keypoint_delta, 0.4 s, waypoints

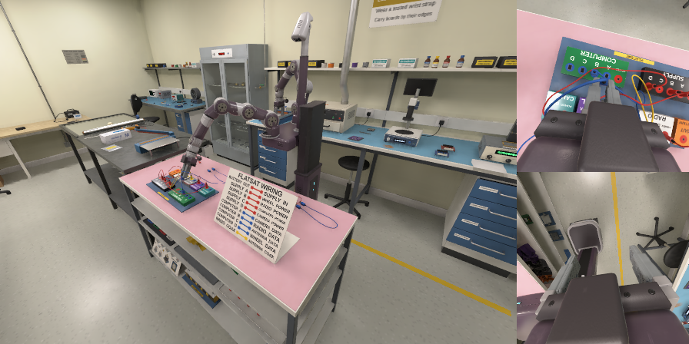R 168 462 1912, 0 100 0, 64 0 77, 94. L -483 636 1167, -34 82 -46, -79 2 62, 14. Base. Camera 773, -2 47 88, 100 3 0

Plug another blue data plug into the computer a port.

R500500500 L485545489504500501481501515 B500500500
